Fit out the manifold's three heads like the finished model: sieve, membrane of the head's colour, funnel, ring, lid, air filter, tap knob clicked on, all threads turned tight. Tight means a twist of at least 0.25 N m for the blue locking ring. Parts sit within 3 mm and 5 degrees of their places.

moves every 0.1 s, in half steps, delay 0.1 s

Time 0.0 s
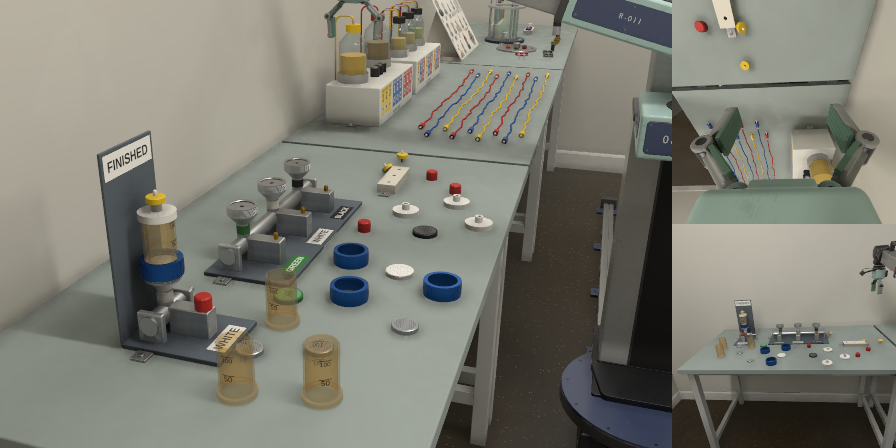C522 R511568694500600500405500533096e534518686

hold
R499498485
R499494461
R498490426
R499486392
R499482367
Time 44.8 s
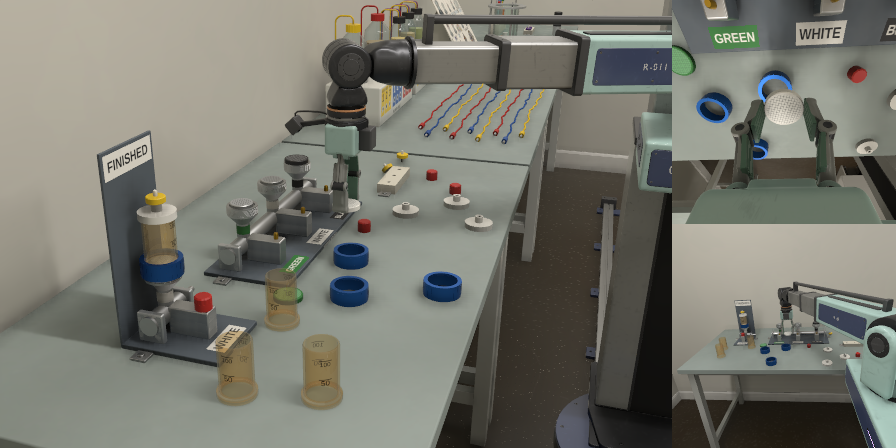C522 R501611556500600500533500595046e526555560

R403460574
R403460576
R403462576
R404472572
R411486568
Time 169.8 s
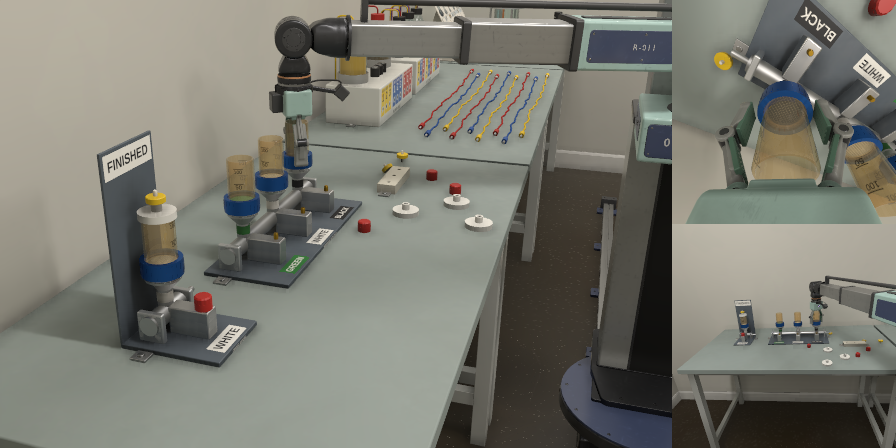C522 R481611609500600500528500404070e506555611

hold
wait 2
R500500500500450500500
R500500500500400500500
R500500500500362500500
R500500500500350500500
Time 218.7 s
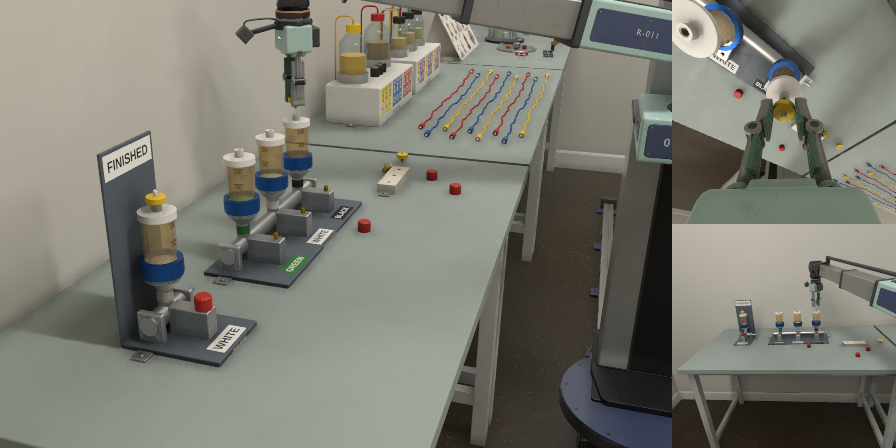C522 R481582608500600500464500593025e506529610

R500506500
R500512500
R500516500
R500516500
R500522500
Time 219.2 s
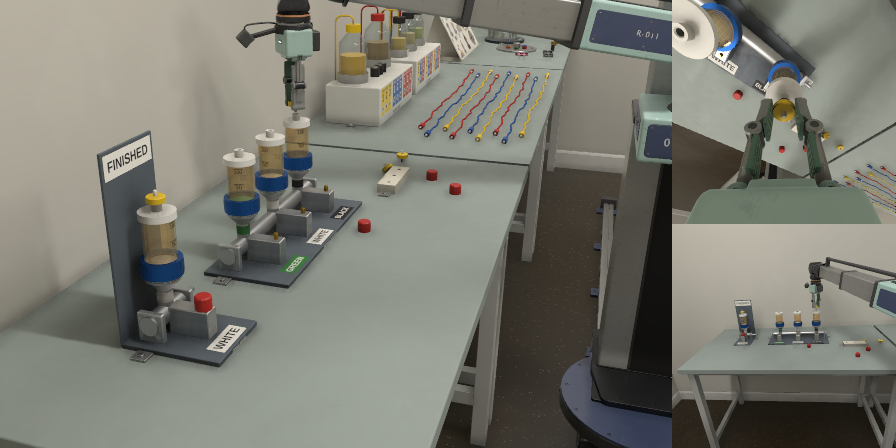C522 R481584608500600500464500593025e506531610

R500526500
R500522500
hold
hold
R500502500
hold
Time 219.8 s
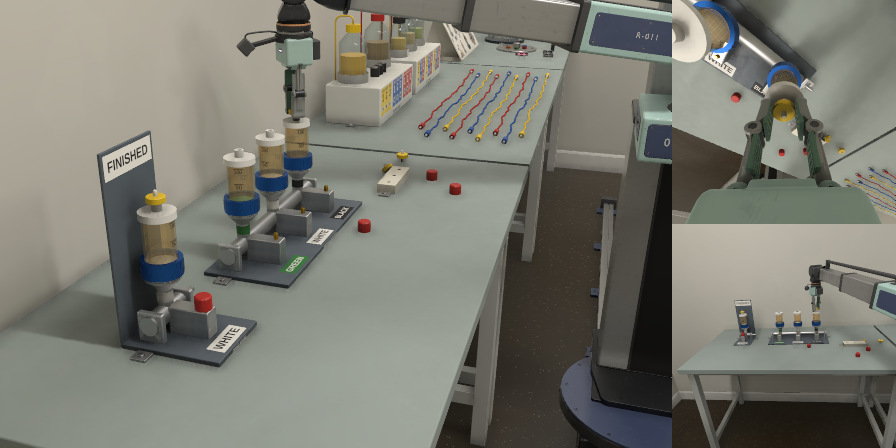C522 R481587608500600500464500593025e506534610

hold
R500502500500500500513
hold
R500500500
hold
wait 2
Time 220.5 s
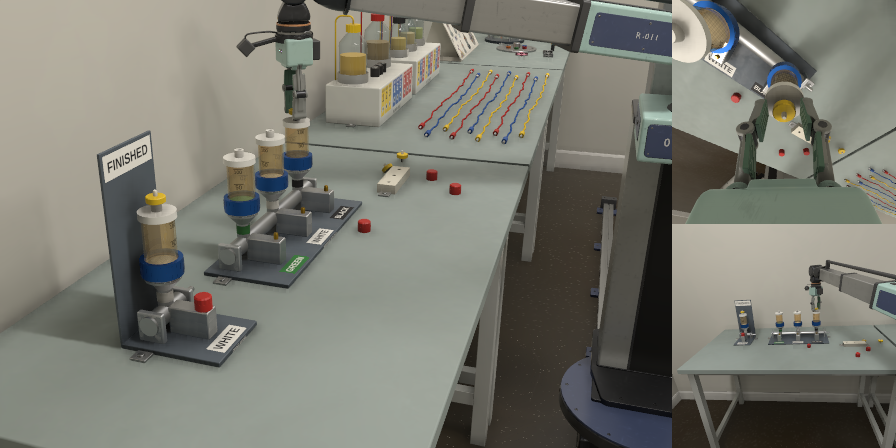C522 R481587608500600500464500593038e506534610

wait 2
R500476500
R502452502500502500508
R511436517500504500500
R525442536500508500500
R546470564500512500500
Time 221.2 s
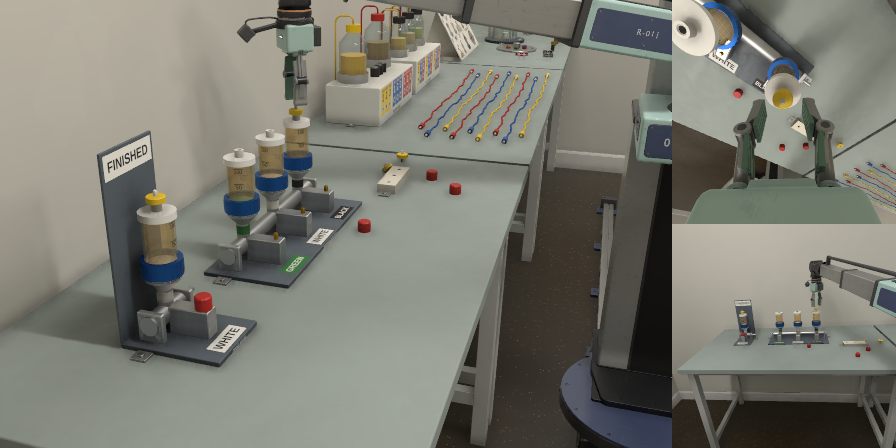C522 R483578610500600500466500594046e507526612

R566502589500516500500
R576534607500520500500
R581554614500524500500
R582564617500528498500
R583568615500530498500
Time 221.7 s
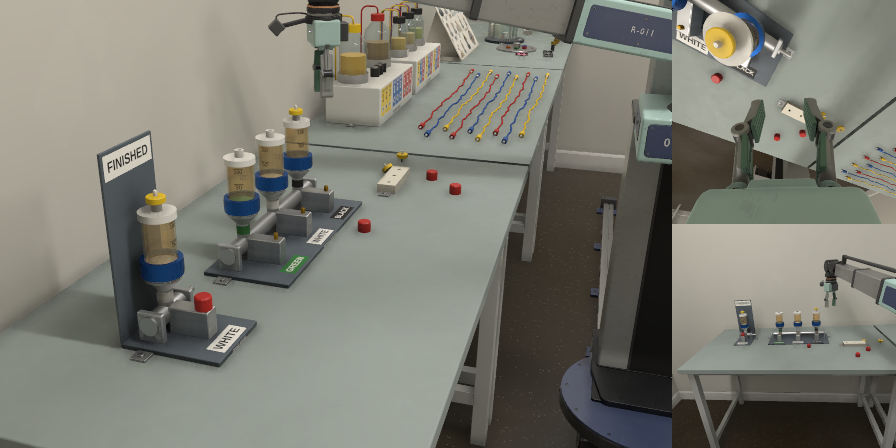C522 R498584632500600500480500598046e523532631

R583568615500532500500
R583568615500532500500
R584568617502534500500
R582566617502534500500
R582568617502532500500
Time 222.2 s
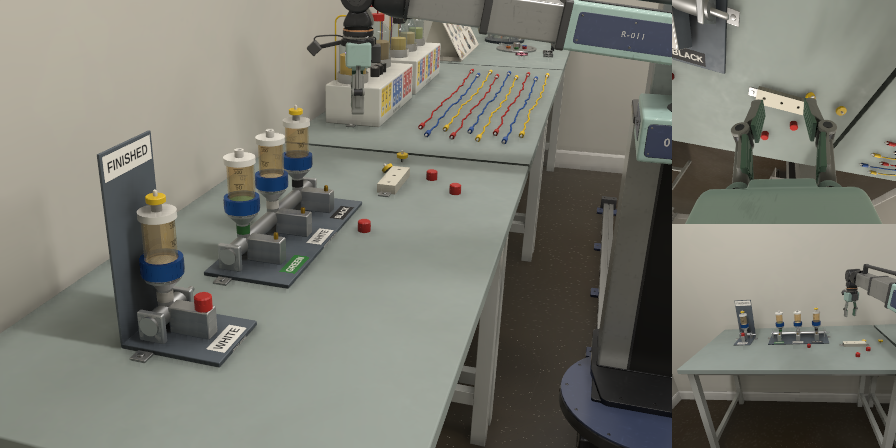C522 R516599656500600500504500600046e540545652

R582568617500530498500
R582568617500528498500
R583568615500528500500
R579572606502524500500
R571574594502520500500
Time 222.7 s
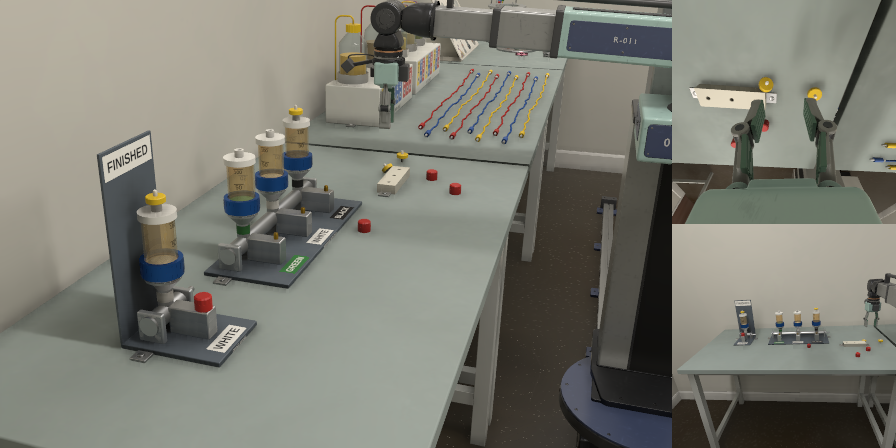C522 R533614681500600499525501597046e557558673

R549570569502514498500
R530560545500510500500
R514540521
hold
hold
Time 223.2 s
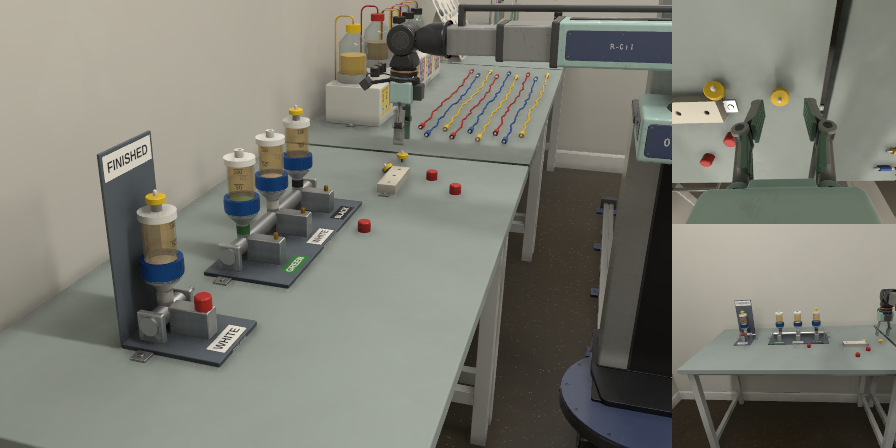C522 R540625690500600499532501595046e563567681

hold
hold
R502520492
R501540484
R501550484
R500544490
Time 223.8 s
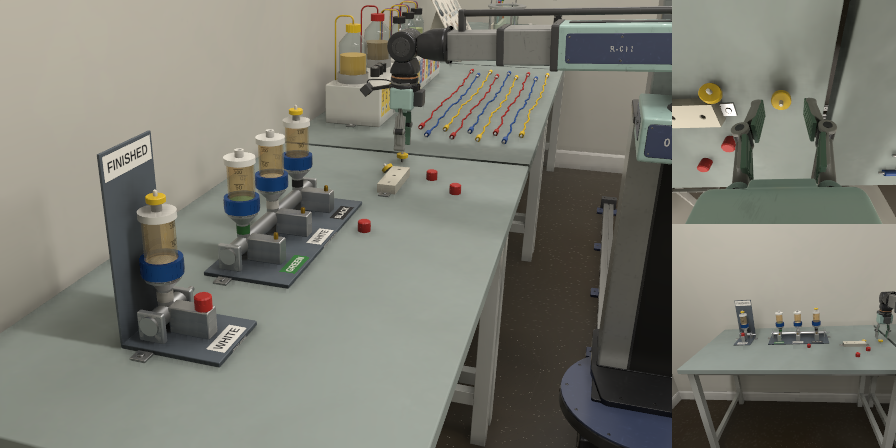C522 R540630689500600500532500595046e563572679

R501530496
hold
hold
hold
R500500500500500498475
hold
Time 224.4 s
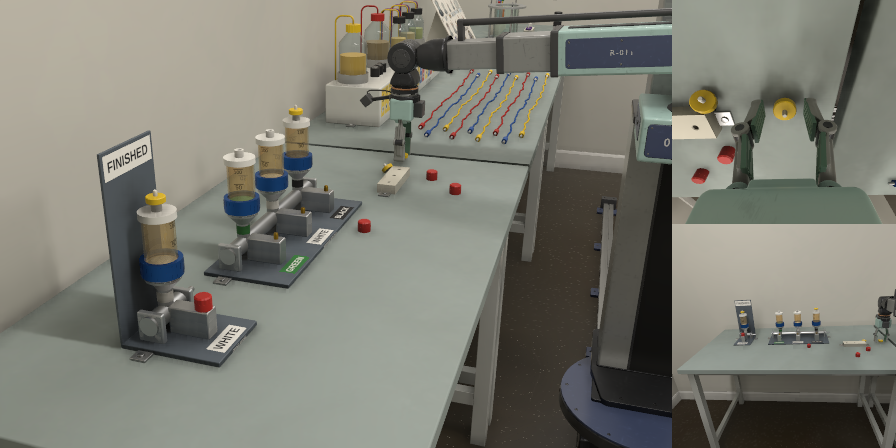C522 R540634688500600500532500595046e563575679

hold
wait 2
R500502500
hold
hold
R497476495
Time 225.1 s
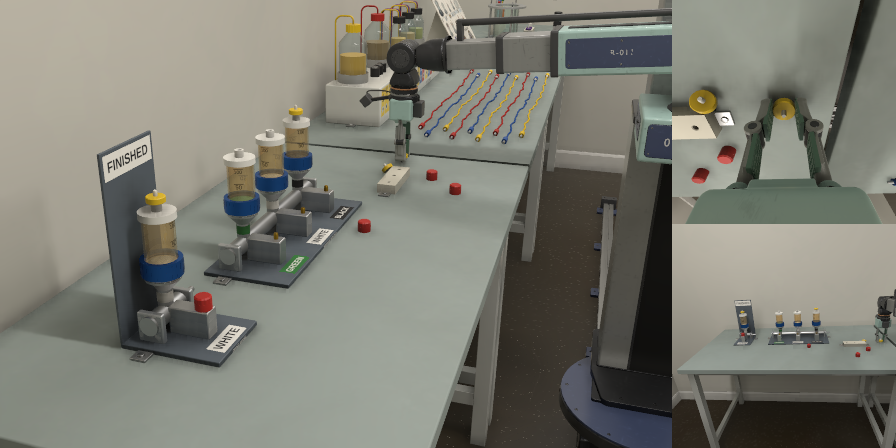C522 R540634688500600500532500595025e563575679

R494452489
R481430462
R467424432
R454430407
R446438393
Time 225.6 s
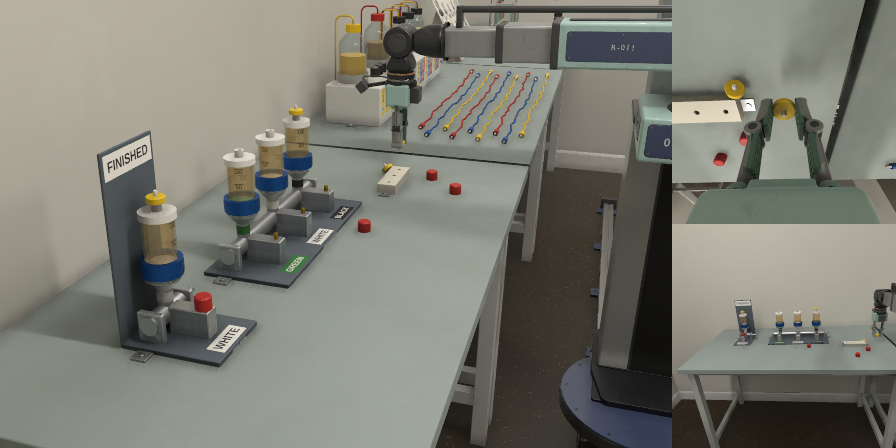C522 R535621679501600500532500595025e559564671

R445446387
R444450385500500502500
R444450385
R444450385
R442450384
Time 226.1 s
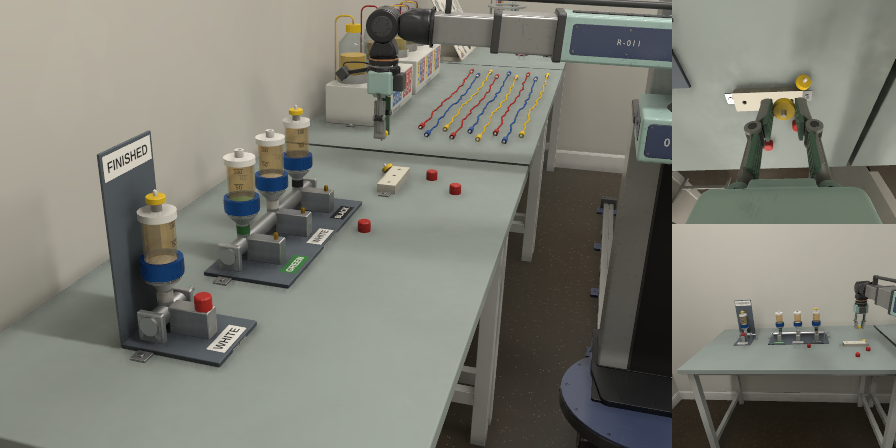C522 R524610655500600501532499595025e548554650

R442450384
R444450385
R444450385
R444450385
R443452386
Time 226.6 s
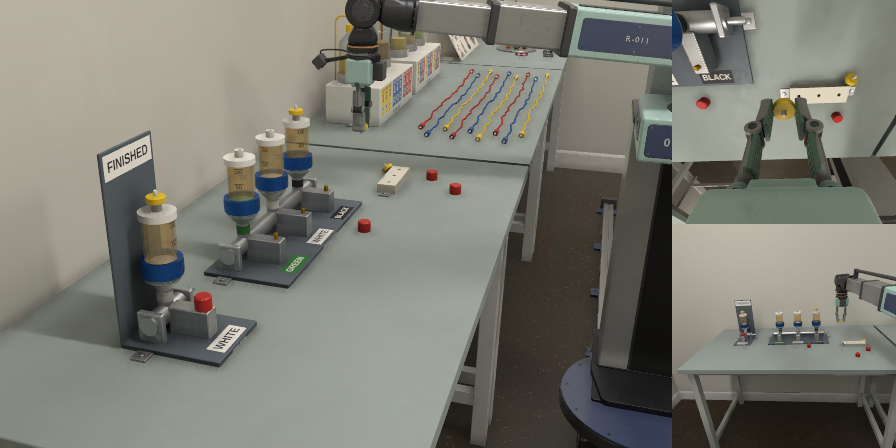C522 R512599630500600501532500595025e536545629

R442450386
R439450388
R437450389
R432450392
R425450395
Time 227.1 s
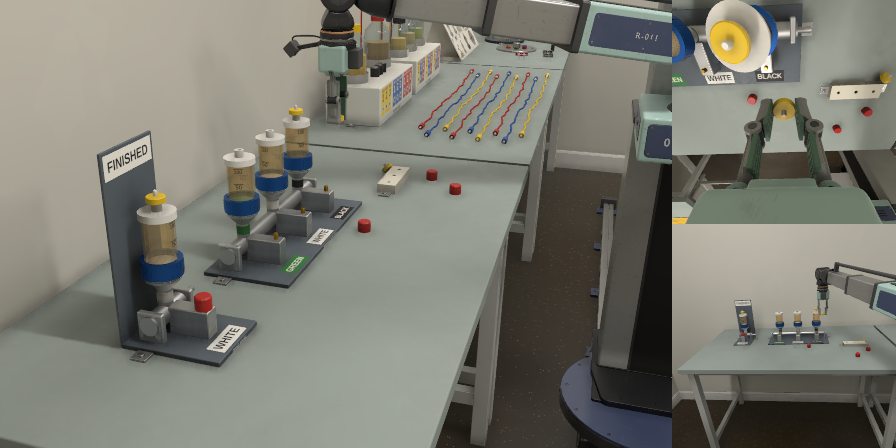C522 R498589606500600500532500595025e523536609

R420450400
R413452405
R408454410
R409464416
R414480423
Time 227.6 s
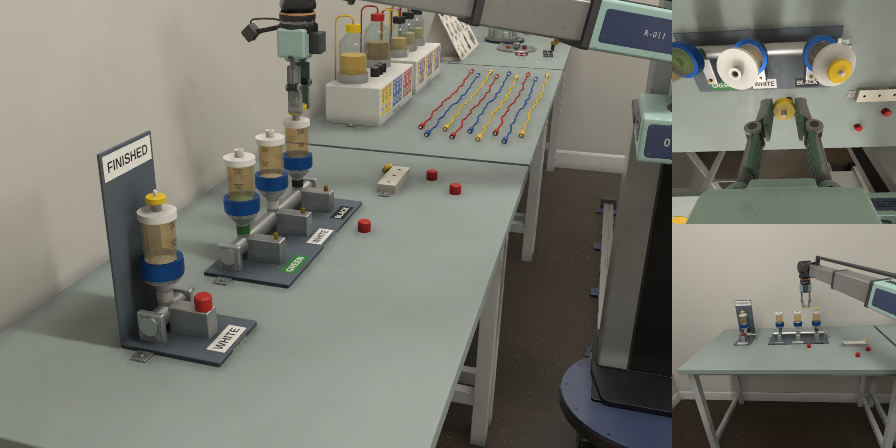C522 R480579586500600500532500595025e504526591

R436506444
R460526465
R483528484
hold
hold
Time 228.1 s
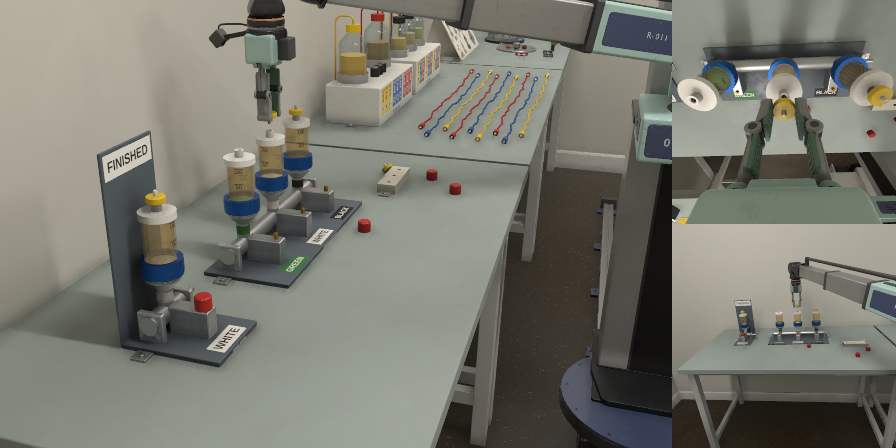C522 R471581578500600500532500595025e496529584

hold
R500508502
R500514502
R500516502
R500516502
R500520500
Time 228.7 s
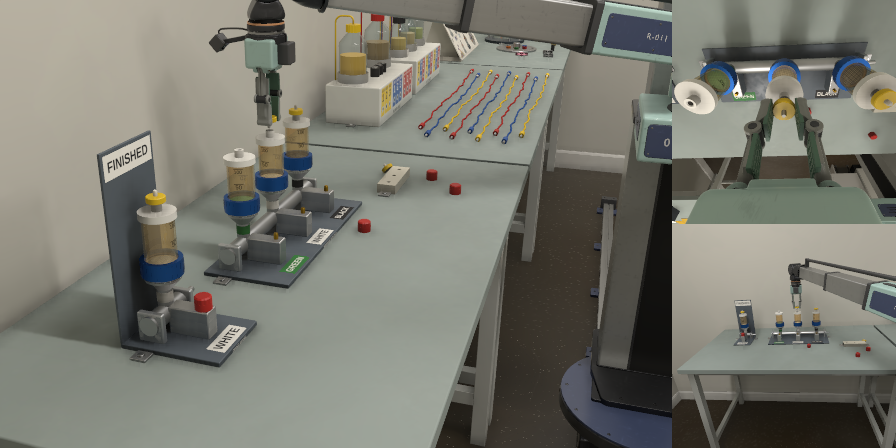C522 R471584578500600500532500595025e496531584

R500526500
R500522500
R500512500
hold
hold
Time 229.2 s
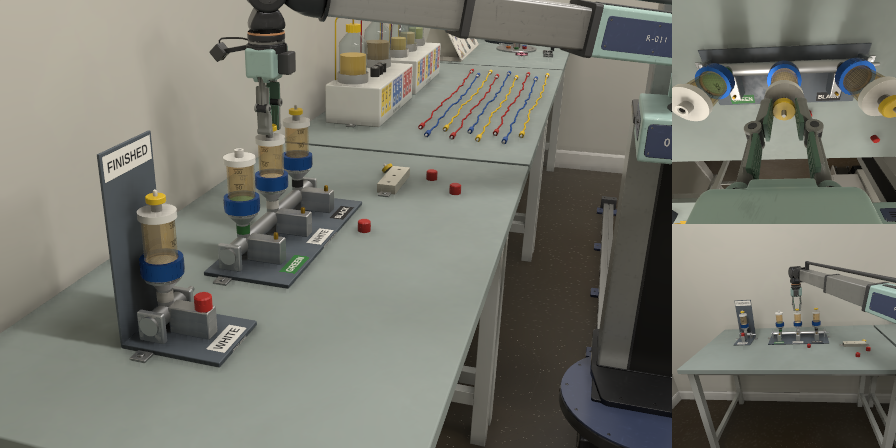C522 R471587579500600500532500595025e496534584

R500500500
hold
hold
hold
R500502500500500500513
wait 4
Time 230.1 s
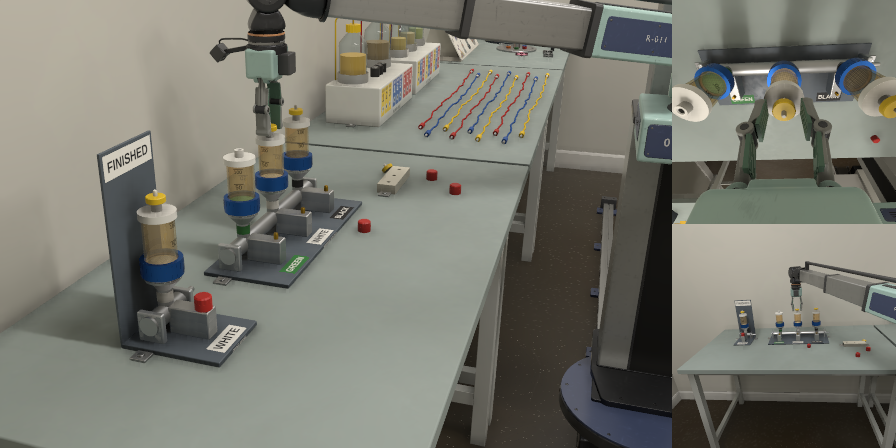C522 R471587579500600500532500595038e496534584

hold
R500474500
R504448503500502498508
R518428514498504498500
R537434530497506495500
R567468554497508493500
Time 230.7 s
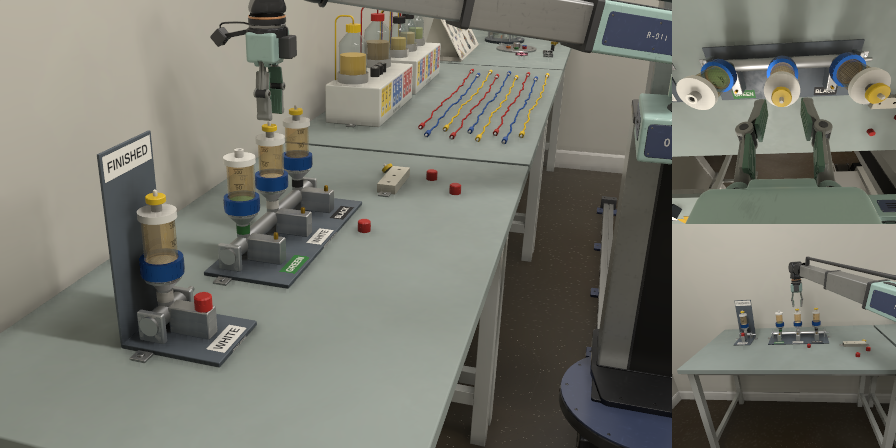C522 R474578580501600499534500594046e497525586

R591508574496510489500
R603544594495512487500
R600562608495514485500
R592568619493516484500
R583570625493518482500
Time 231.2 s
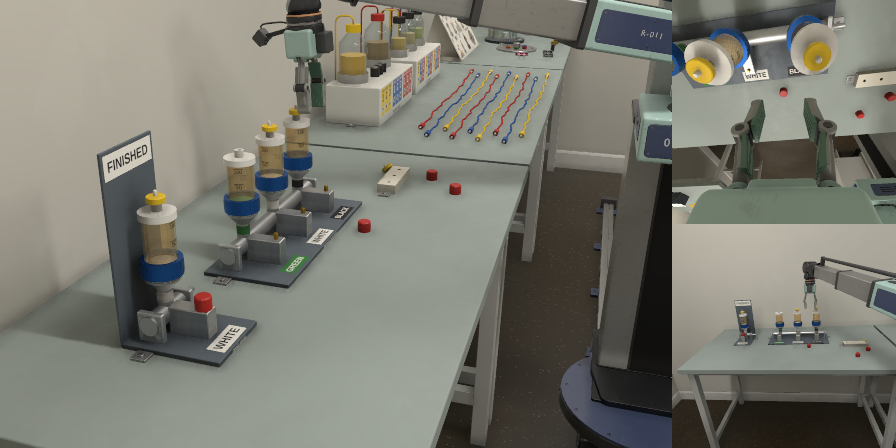C522 R494585600510599495542500591046e512532606

R575570632491520482500
R569572634489520482500
R566572638489520482500
R564572637489518482500
R562570637489518483500
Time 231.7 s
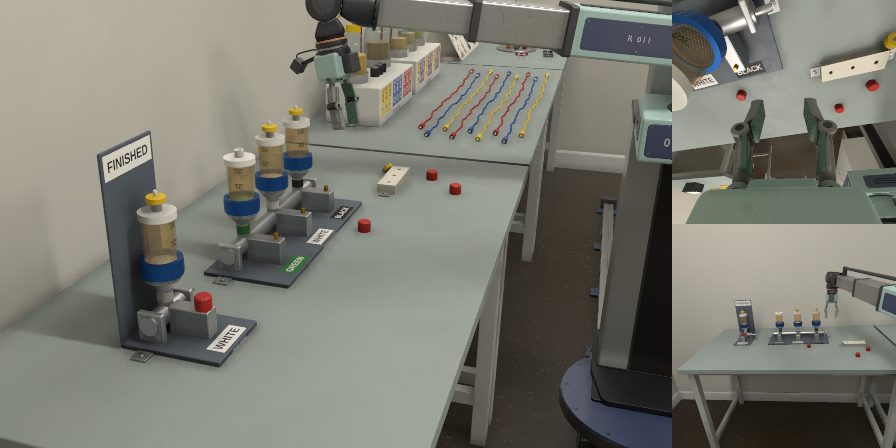C522 R508600629521597486555501584046e521547635

R562570637491518484500
R562570639491518486500
R562572637491516486500
R559576630492514488500
R552578617492512490500
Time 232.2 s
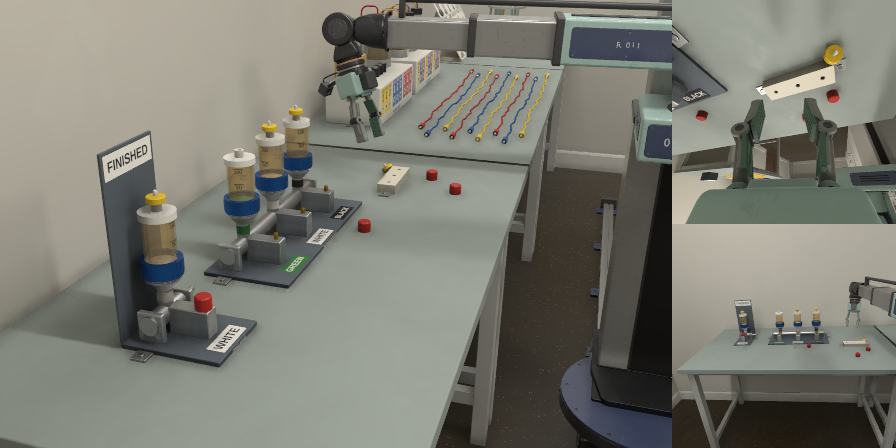C522 R521615658529592475565500576046e529563666

R539574588495508493500
R525564556497506495500
R513544527
hold
hold
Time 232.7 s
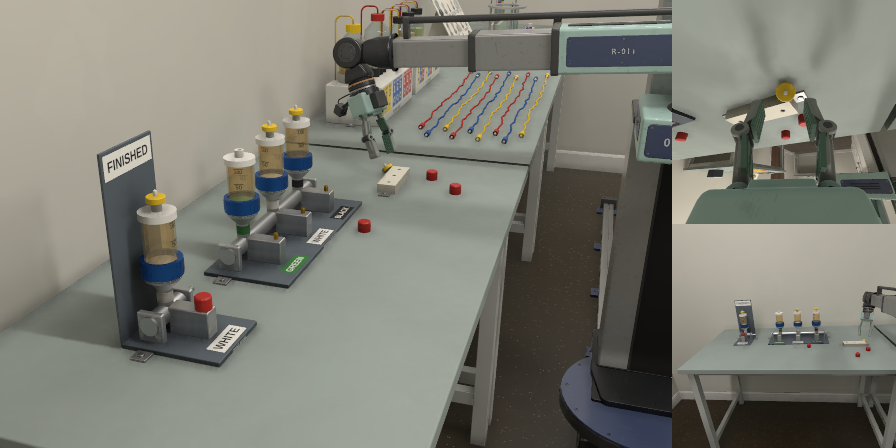C522 R527627670531591471568500573046e533574679

hold
hold
R503512495500498500500
R508524491
R511534488500496500500
R512534490
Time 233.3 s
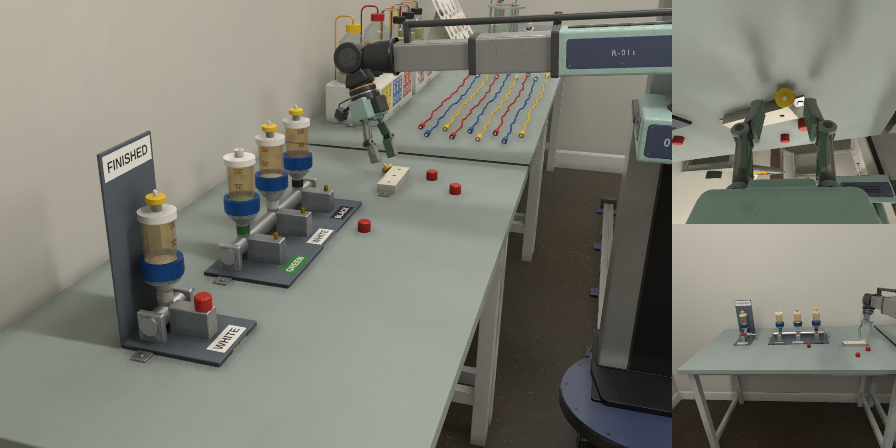C522 R528630669531591471567500574046e534577677

R510530490
R507524493
hold
R502506498
hold
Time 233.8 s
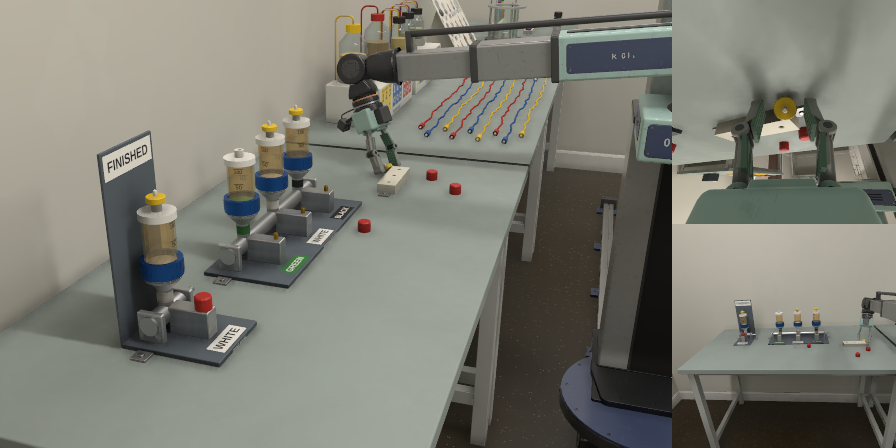C522 R529635667531591472567500574046e535581676

R500500500500500500475
R500500500
hold
hold
hold
hold
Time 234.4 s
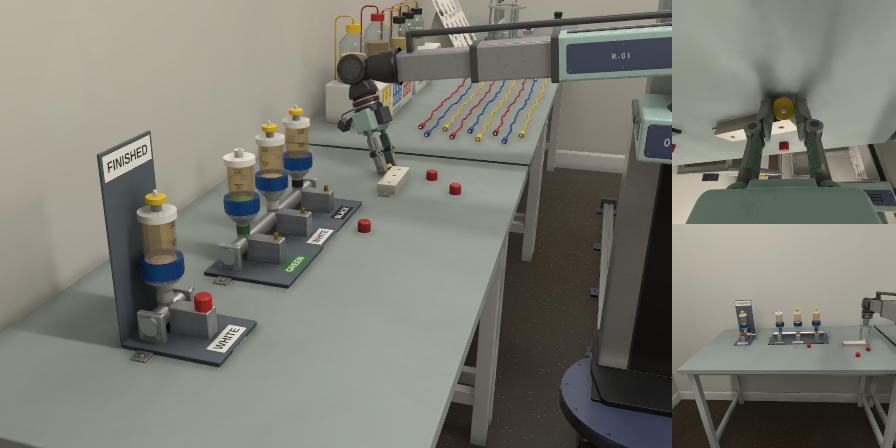C522 R529635667531591472567500574025e535581676

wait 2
R495476505
R486450507
R473422492502498502500
R460410467505494505500
R452410437507490507500
R448416414508488510500
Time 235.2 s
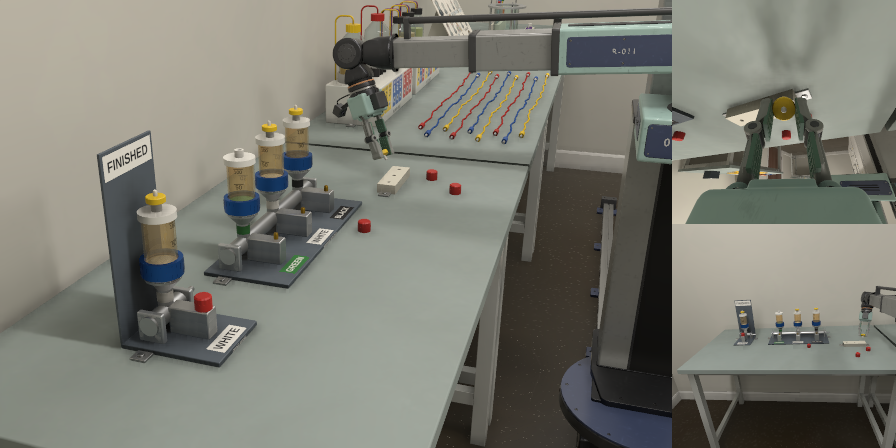C522 R525622665530592474565500576025e531567671

R446422403508488510500
R445426397508488512500
R446430395508486512500
R446430395509486514500
R446430395509484516500
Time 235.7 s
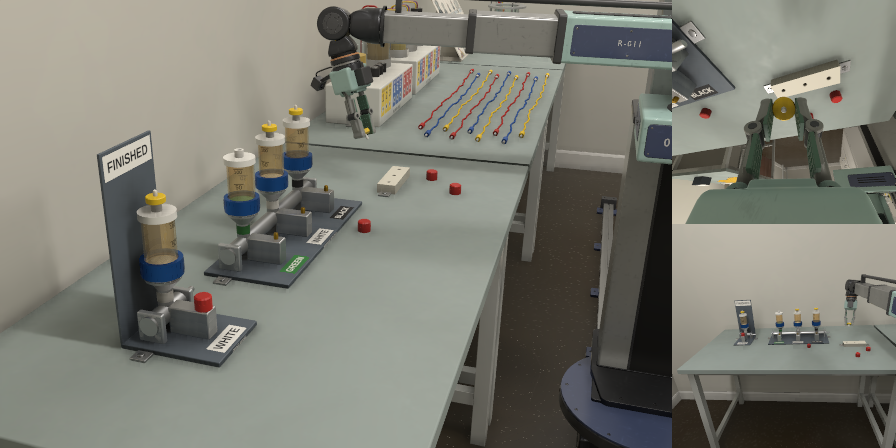C522 R513606644525595483558500582025e523552648

R445428397509484516500
R446428395509482516500
R446430395509482518500
R444430395511480518500
R443430397508480520500
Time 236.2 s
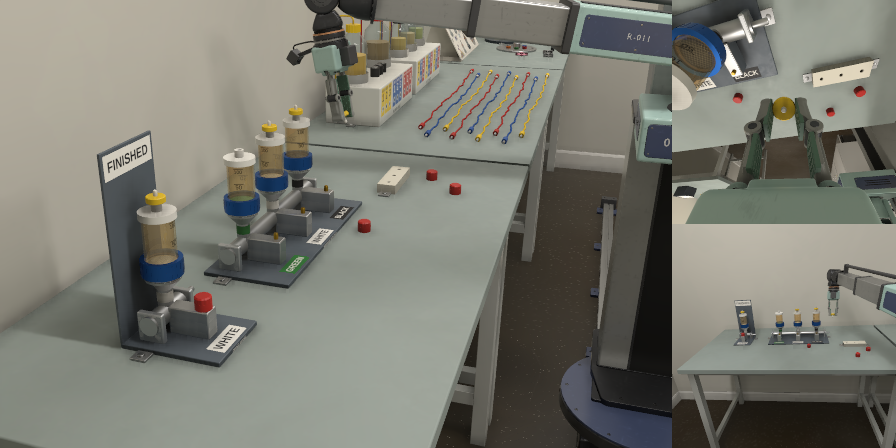C522 R502591622515599492547500588025e518537624

R443428397508480520500
R445428397508482520500
R446428395508482520500
R446430395508480522500
R444430395506480522500
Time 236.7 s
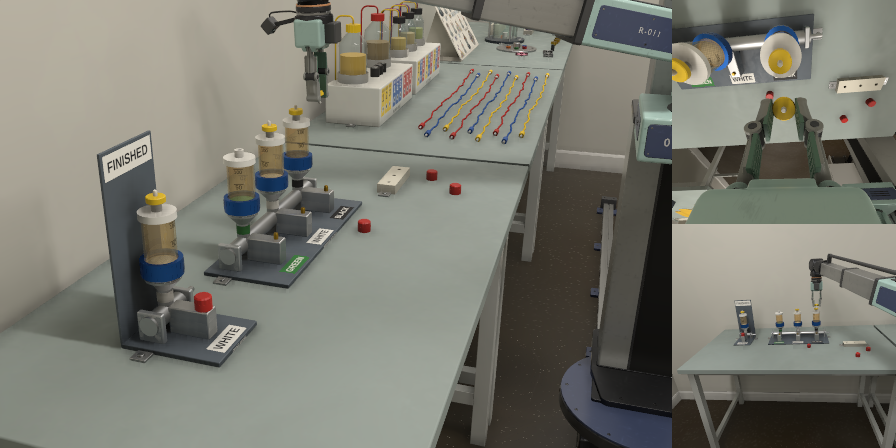C522 R490576600501600500534500594025e513523601

R446428395506480522500
R444428395504482521500
R444428395504482521500
R444428395504482521500
R444430395504482519500
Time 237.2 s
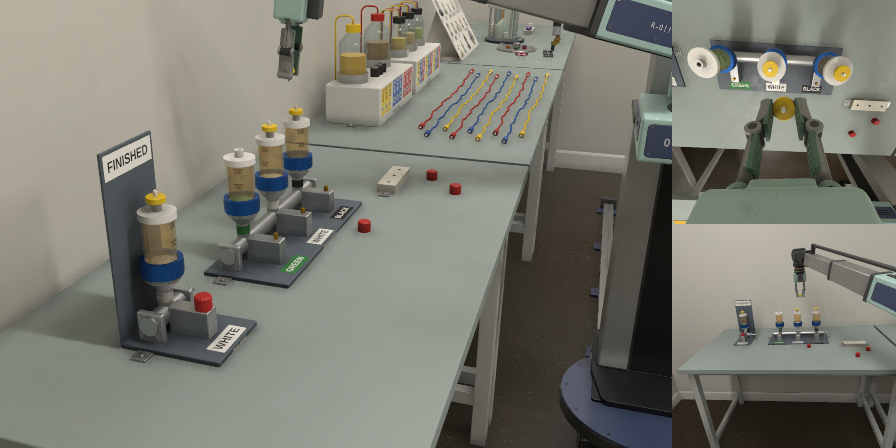C522 R478560578485599503521500598025e509510580

R444434393502482519500
R445448391502484519500
R447484397501484516500
R455524411501486516500
R468574438501486515500
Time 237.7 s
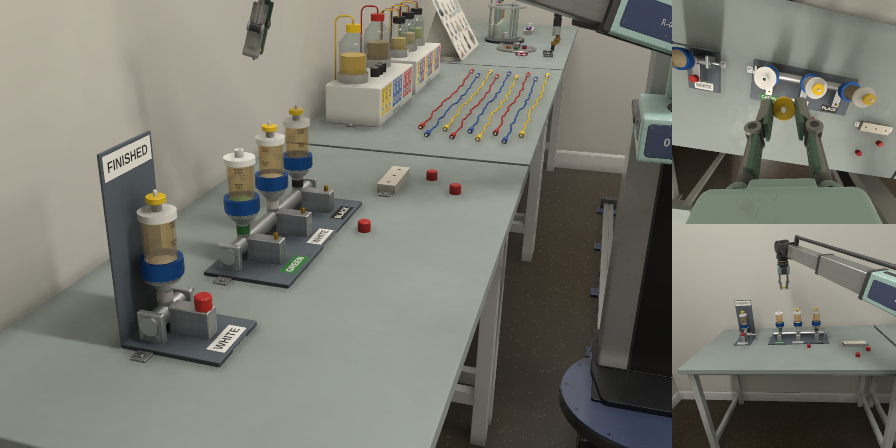C522 R466550555472596503508500600025e504504560

R481608463499488514500
R491628484499488514500
R497630493500490512500
R500612498500492510500
R500586500
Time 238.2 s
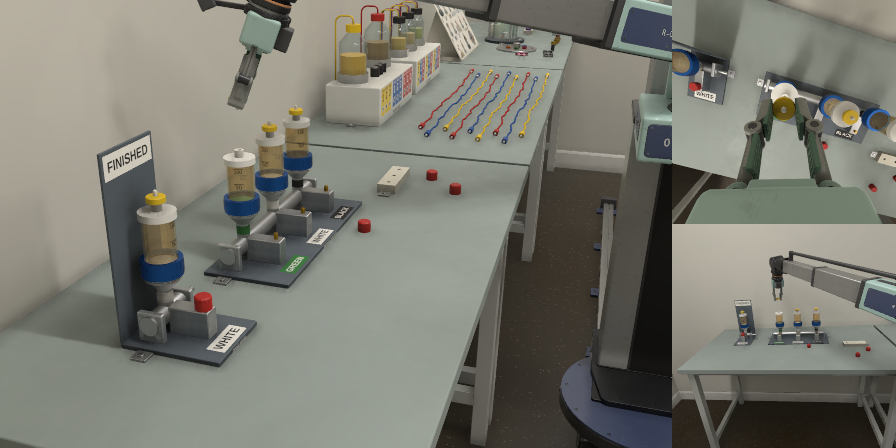C522 R463573549462593500500500600025e507527558

R500550500
R500524500500498502500
hold
hold
hold
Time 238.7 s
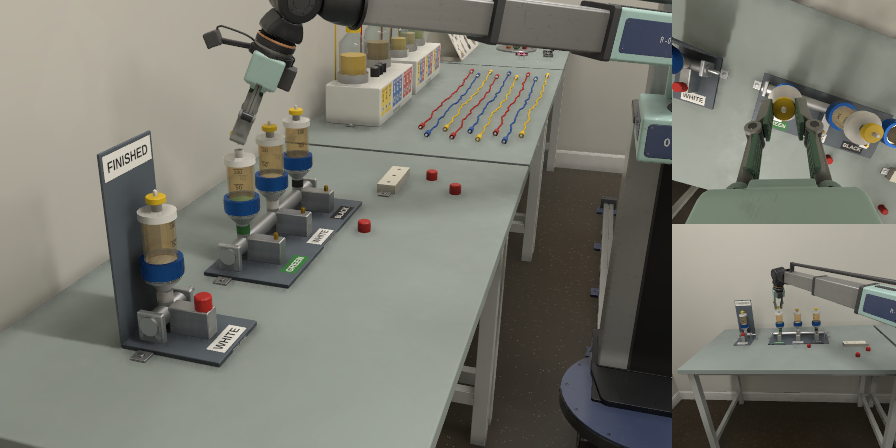C522 R463582549460592499498500600025e509534558

R500506502
R498512502
R498516502
R500516500
R500520500
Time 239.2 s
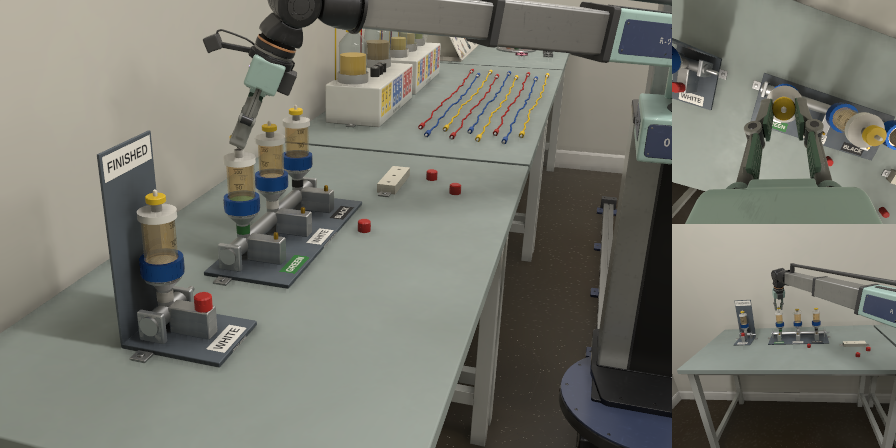C522 R463584549460592499498500600025e508536558

R502524500
R500522500
hold
hold
hold
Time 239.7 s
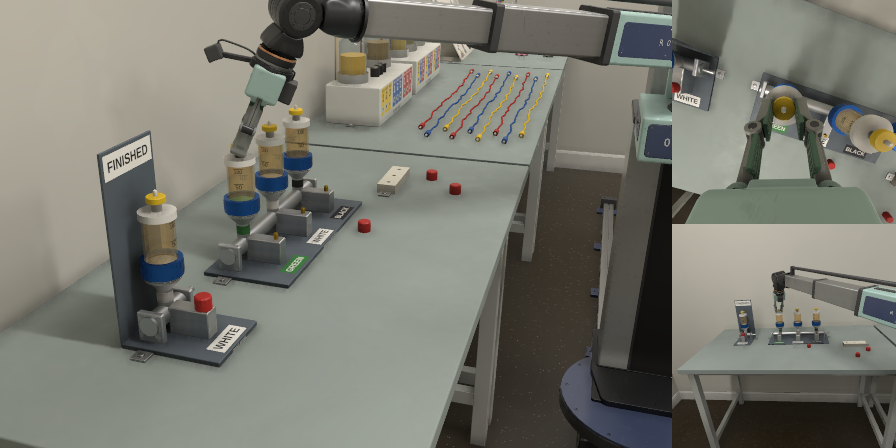C522 R463587549460592499498500600025e509538558

R500502500500500498513
hold
hold
hold
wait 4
R508478500
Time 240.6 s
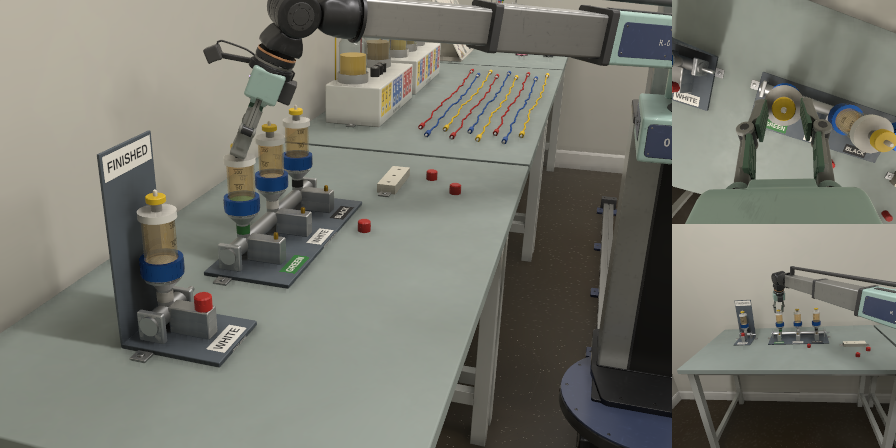C522 R463588549461592499498500600038e508538558

R516456501
R526434503
R535434507500502500506
R549462520500506498500
R566502536500508498500
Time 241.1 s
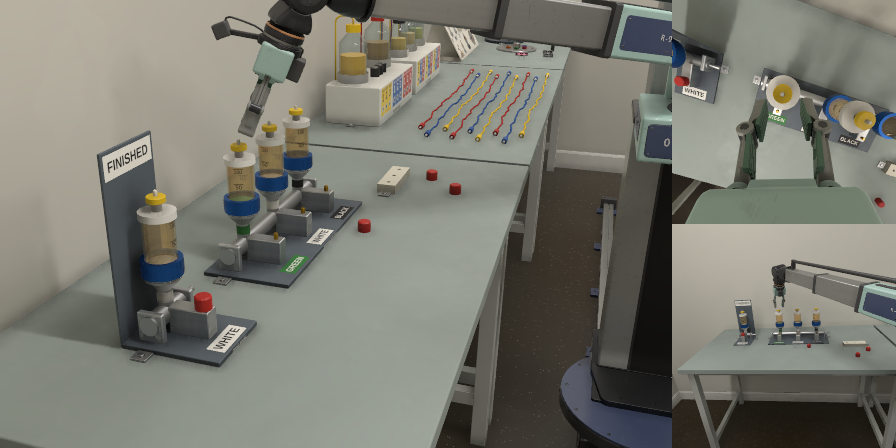C522 R468577550461592500499500600038e514529559

R579546551499512496500
R590576561499516494500
R595592566500520492500
R596598569500522492500
R596598570500524492500
